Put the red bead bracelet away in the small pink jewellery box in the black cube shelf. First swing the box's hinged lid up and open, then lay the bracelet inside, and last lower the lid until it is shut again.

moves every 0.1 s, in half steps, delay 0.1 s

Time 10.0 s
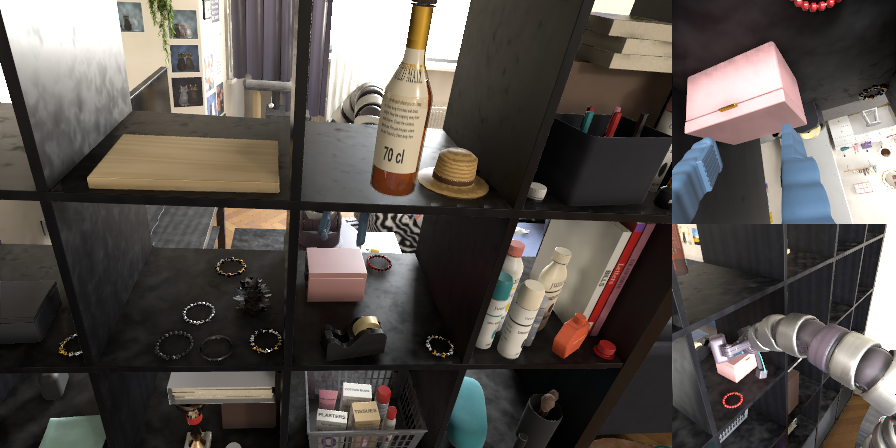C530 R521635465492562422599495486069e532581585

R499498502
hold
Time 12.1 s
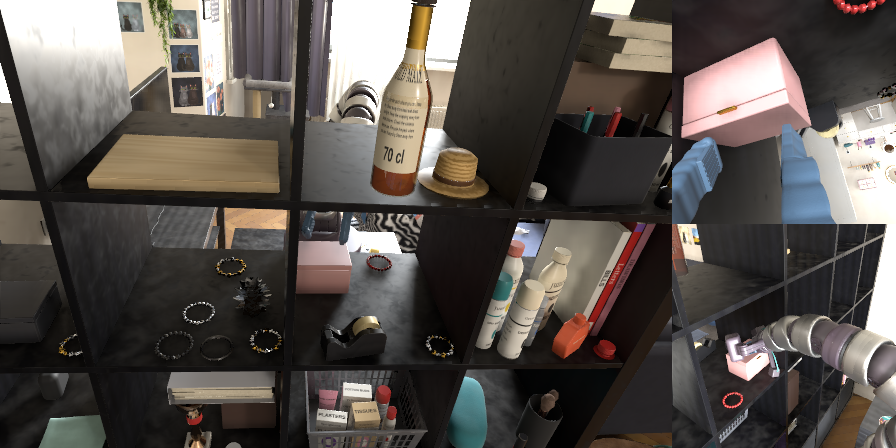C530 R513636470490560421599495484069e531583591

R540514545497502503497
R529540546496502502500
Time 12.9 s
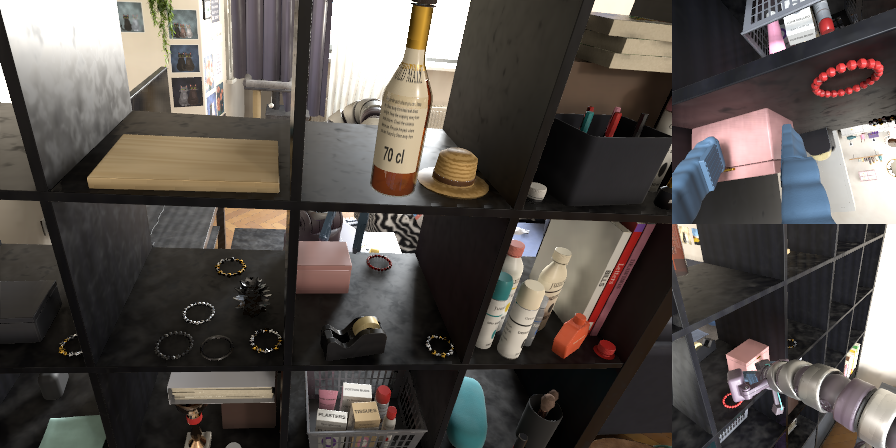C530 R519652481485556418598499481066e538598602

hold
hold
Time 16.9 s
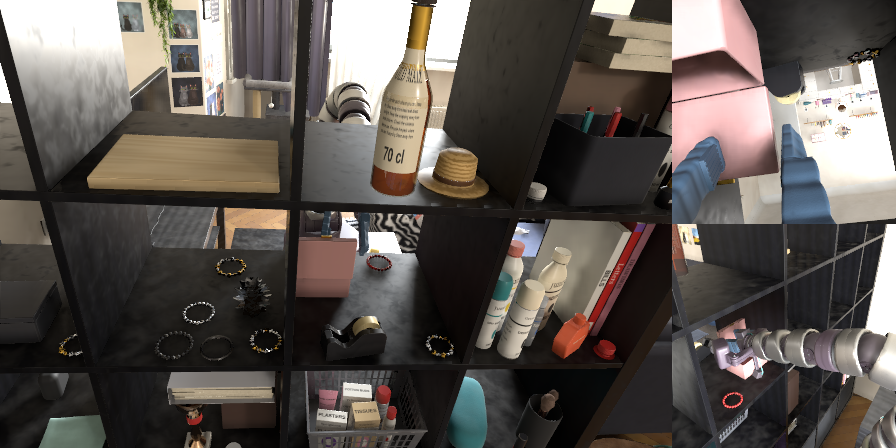C530 R522631453503536407600500503066e518582583

R543512548519484506500
R555520553525480505503e490484521
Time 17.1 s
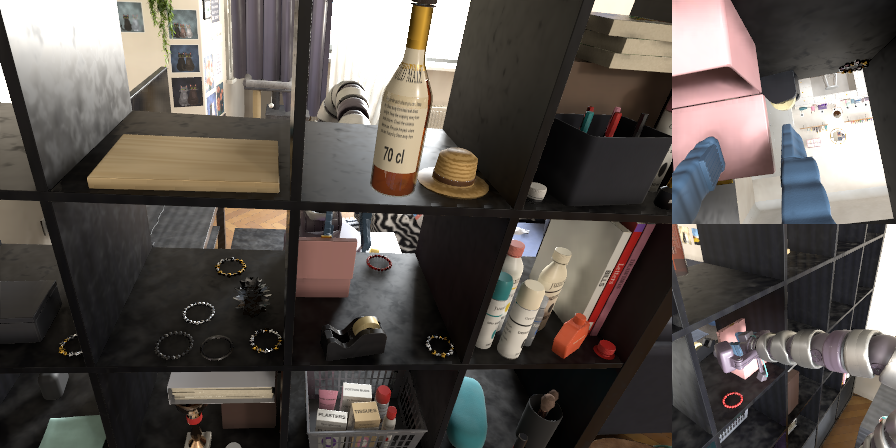C530 R526632458507541409600501508069e517581586

R560526556527478505500e488484514
R557530557527476505503e484484507
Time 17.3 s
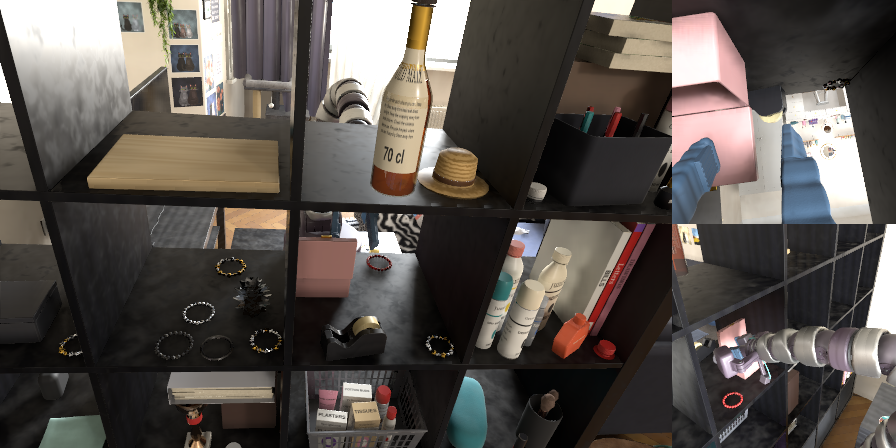C530 R532635464512549414599502515072e516580589

R553536558529474503500
R550540559529476503500
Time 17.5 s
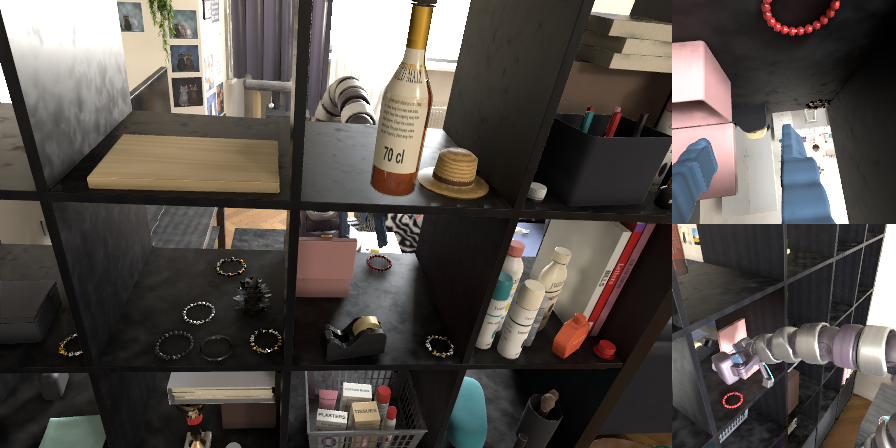C530 R538639470519557420597502524075e514578589

R543548558529476503500
R537552555529476503500
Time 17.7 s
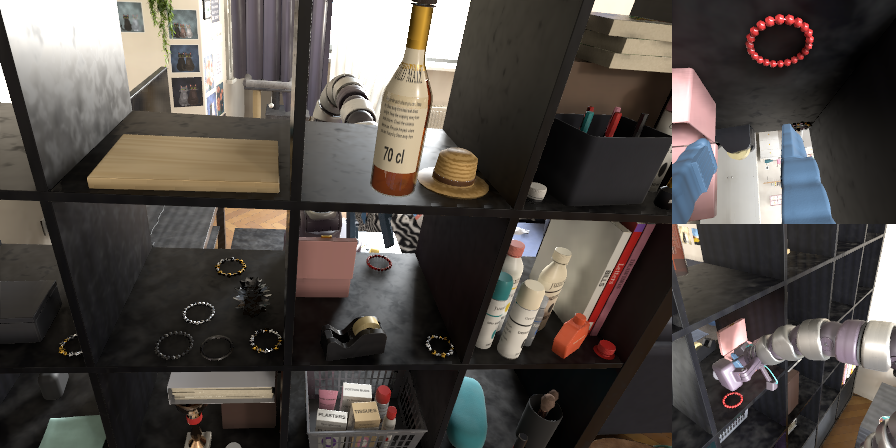C530 R545645478525567430594500535075e512577589

R526554546527478502500
R518552537527480502503
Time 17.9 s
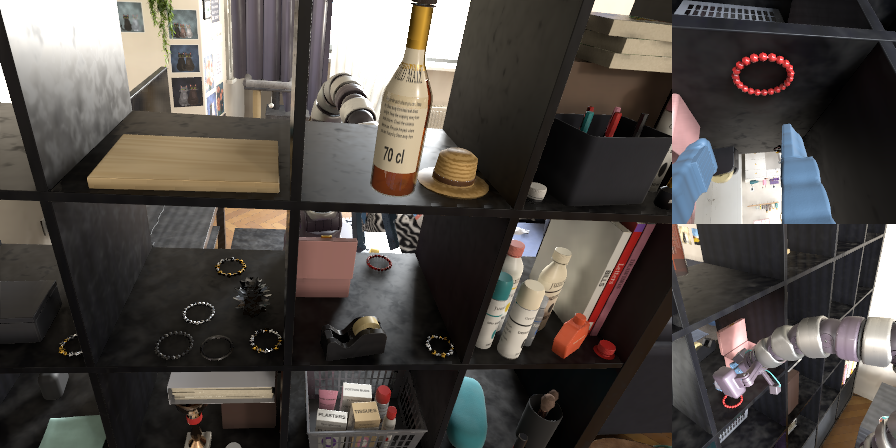C530 R547649482529572437592499540075e510577586

R510540525521484503500
R505524515514490502500
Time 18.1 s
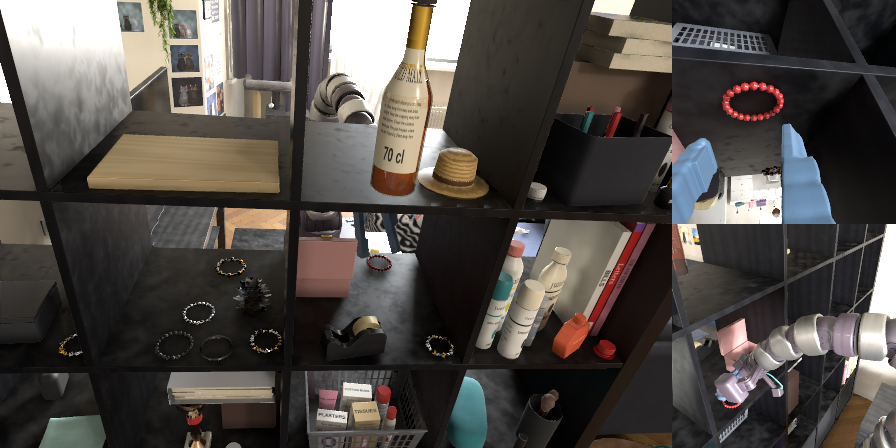C530 R549655485532577446589495546078e508577581

R503510508507494501500
hold
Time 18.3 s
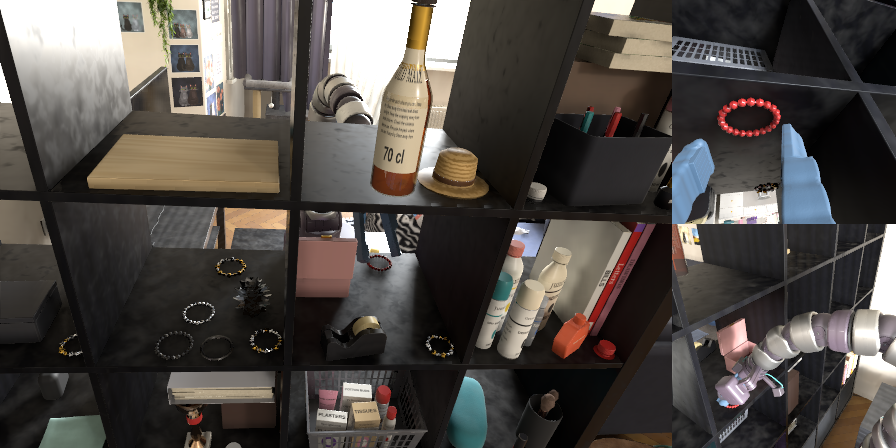C530 R550657487534580450587494549078e507577580

hold
hold
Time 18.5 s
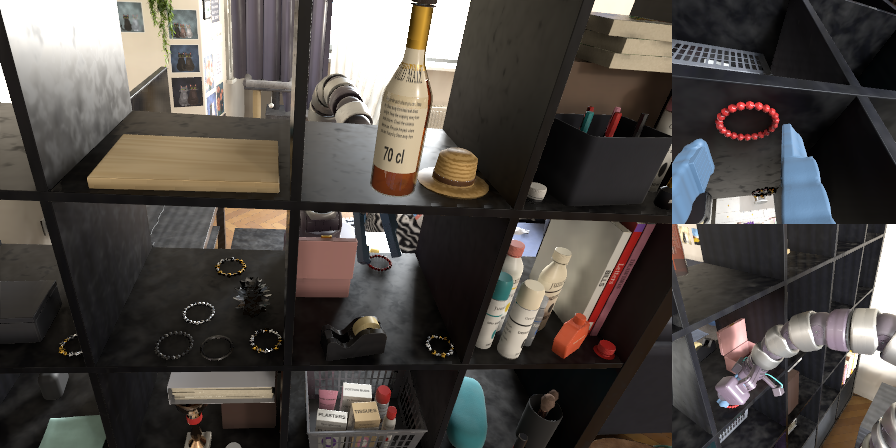C530 R550657487534580450587494549078e507576579

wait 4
R502498501
hold
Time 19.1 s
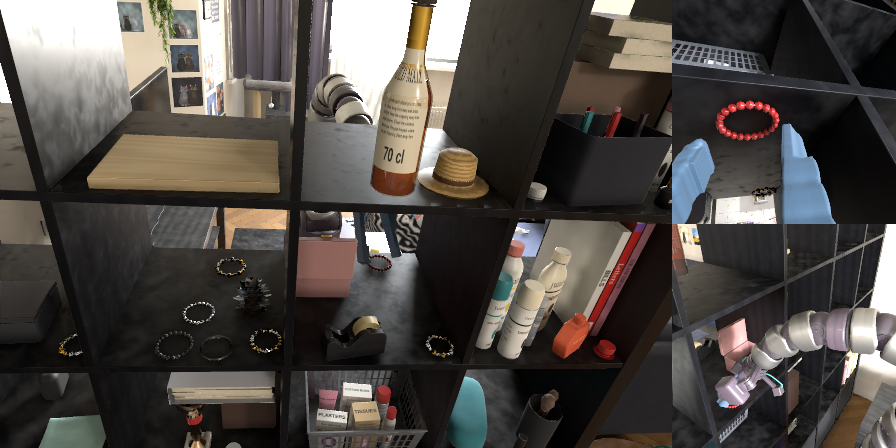C530 R550657487534580450587494549078e507576579

hold
hold
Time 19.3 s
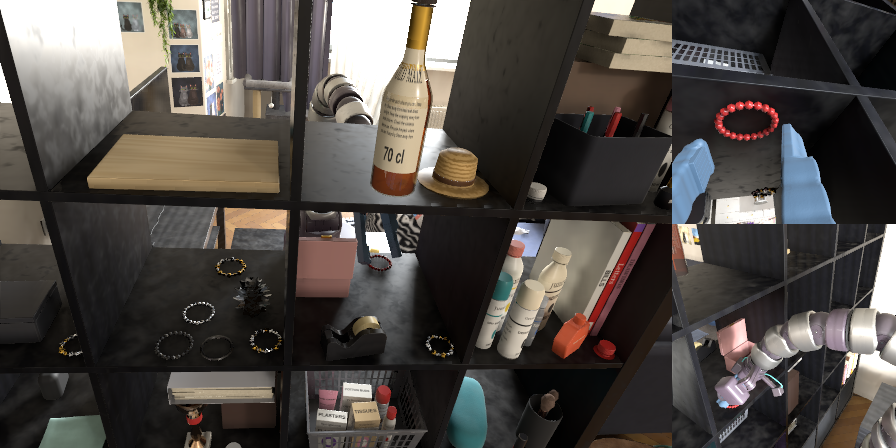C530 R550657486534580450587494549078e507577579

R500502506500500497500
R501508508500500497497
R500512506
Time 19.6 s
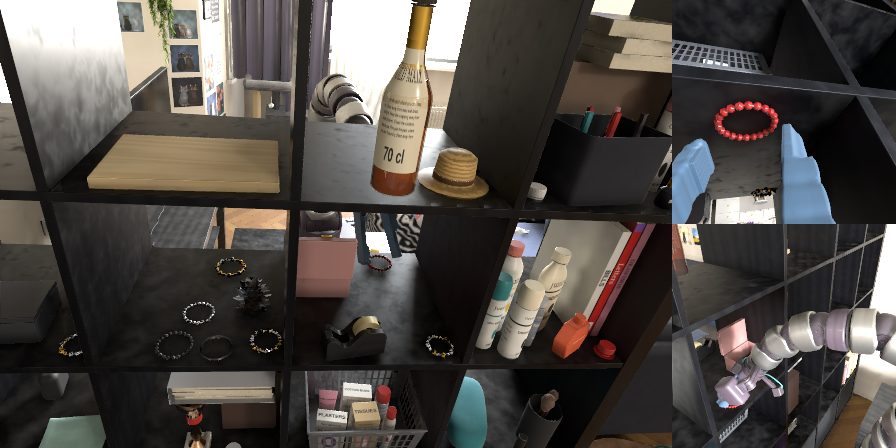C530 R550658487535580450587493549078e506577579

R500512503
hold
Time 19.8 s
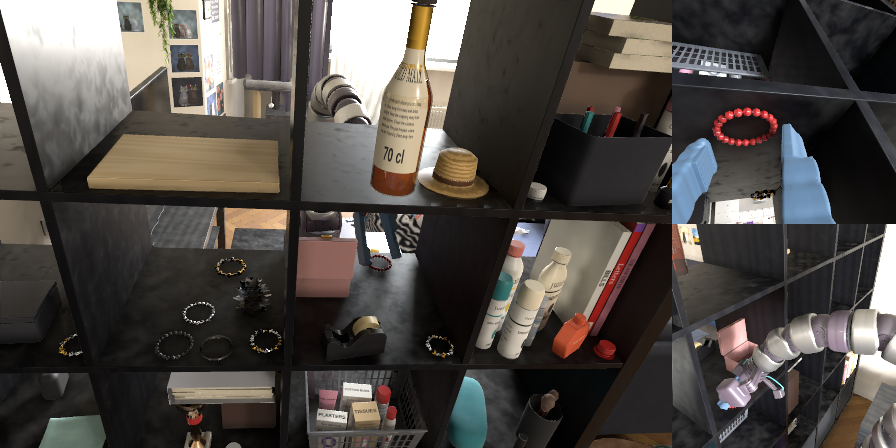C530 R551660487535579450587493549075e506577579

hold
R497500503500500500491
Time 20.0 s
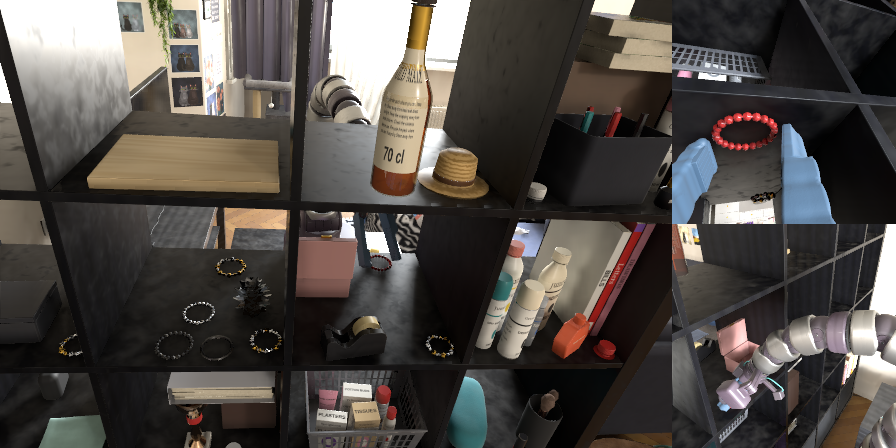C530 R551660487535579450587493549075e506577579

hold
R500498503
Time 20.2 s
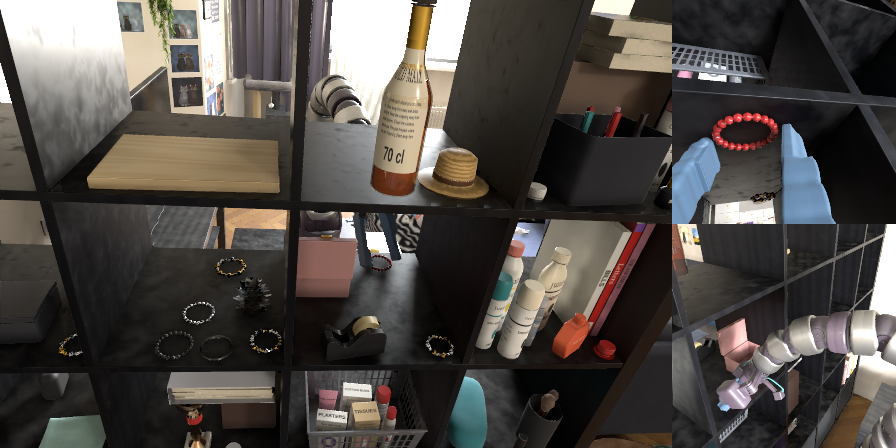C530 R550660487535579450587493549066e506578579

hold
hold
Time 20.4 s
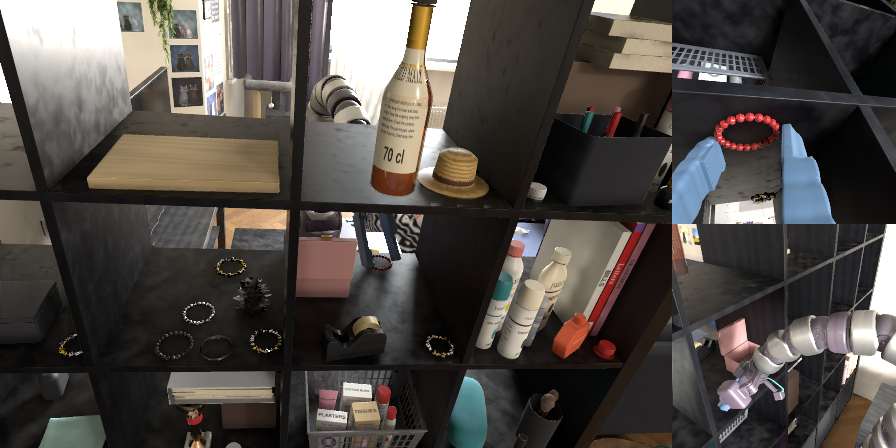C530 R550660487535579450587493549066e506578579

R499498502500500500488
hold
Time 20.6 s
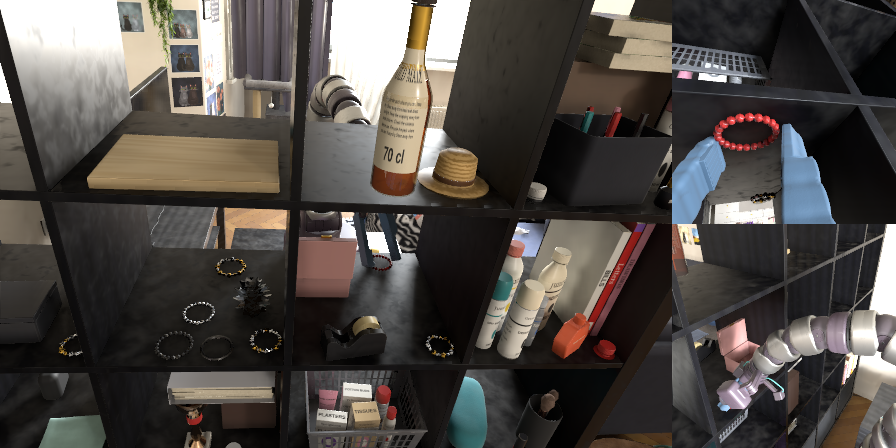C530 R550660487535580450587493549062e506578579

hold
hold
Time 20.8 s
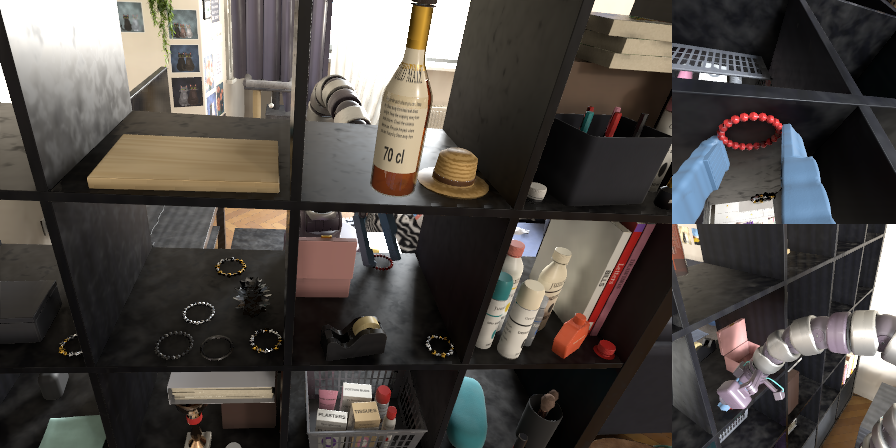C530 R550660487535580450587493549061e506578579

hold
R502498501500500500490
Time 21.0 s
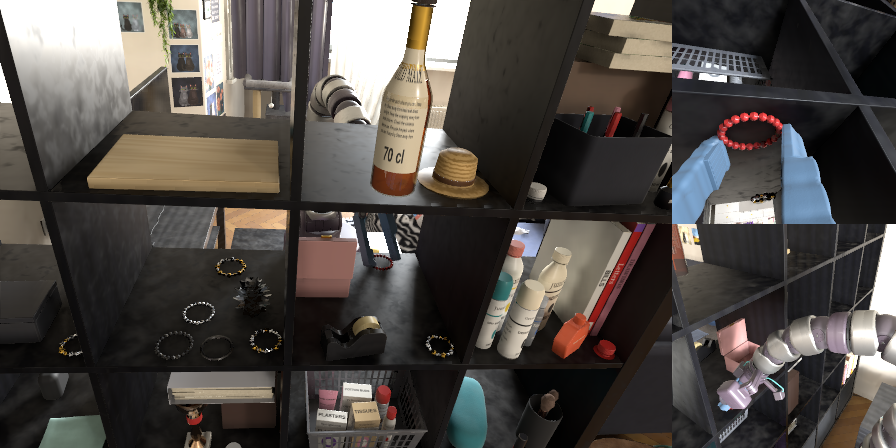C530 R550660487535580450587493549061e506578579

hold
hold
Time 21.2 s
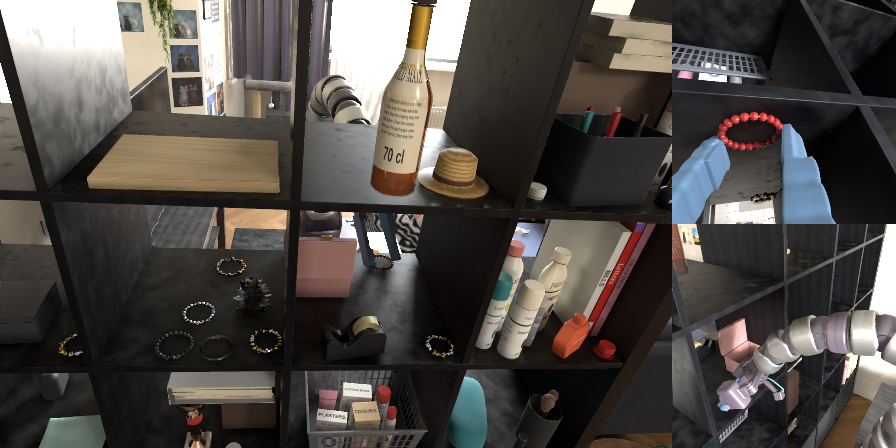C530 R550660487535580450587493549061e506578579

R499498502
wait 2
R499480502500502500500
R494460498498504499500e513490516
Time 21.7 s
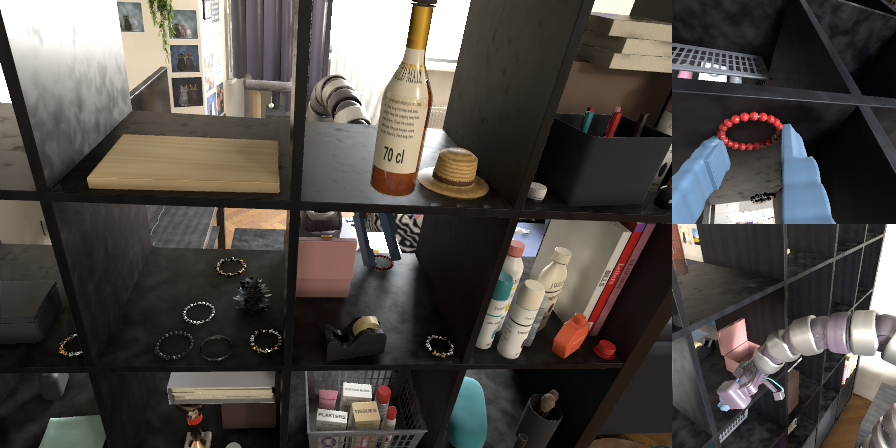C530 R550660487535580450587493549061e506577580

R480442486493510499500e515490523
R465432473489516498500
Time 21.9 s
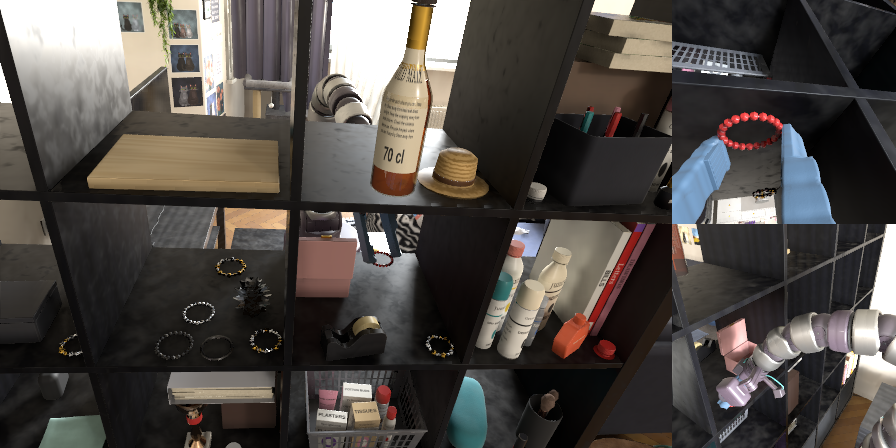C530 R549655487534579449588493547061e508576582

R452434464487520500500
R445442460487520500500
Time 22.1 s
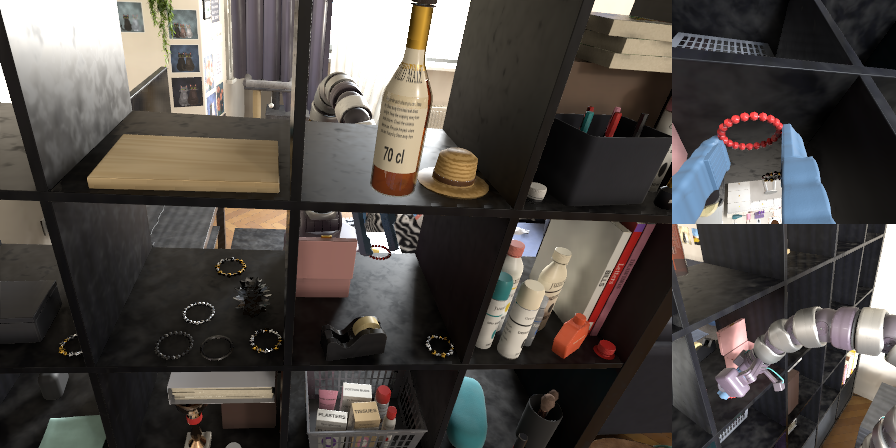C530 R545648483530576443591495541061e508575584

R438452455489520498500
R431458454487520497500
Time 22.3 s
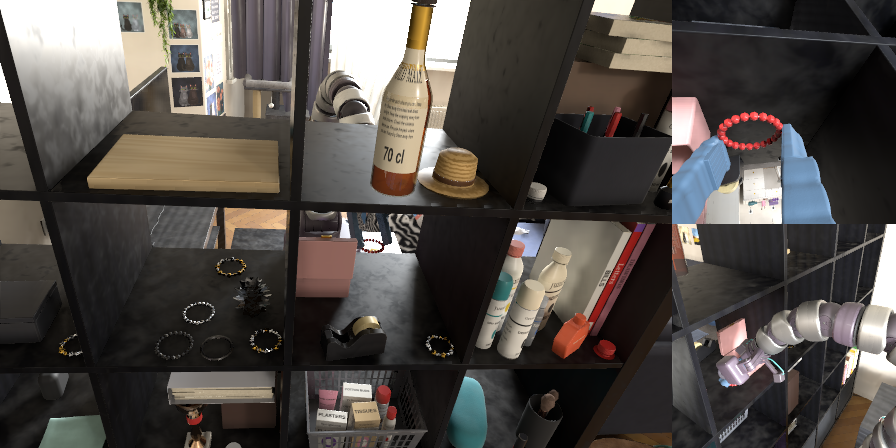C530 R538642478526574438594496535061e508574584

R428470454486520498500
R427480456486520498500
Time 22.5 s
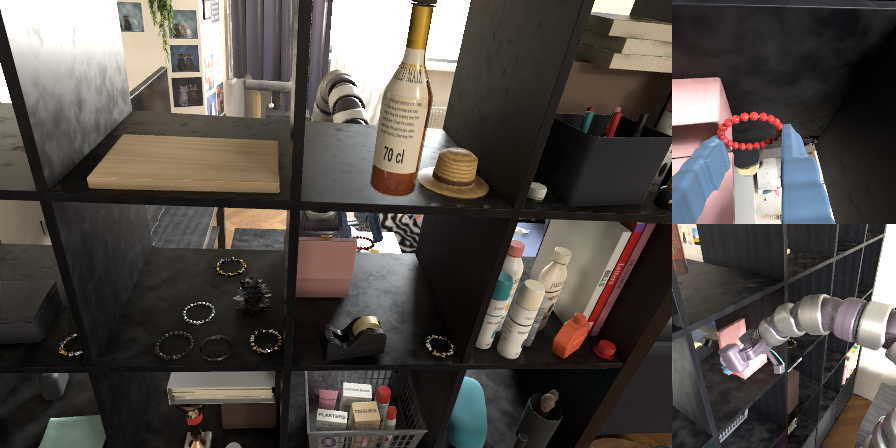C530 R531638473523571433596495528061e506574583

R426490455487522497500
R427500459489520498500
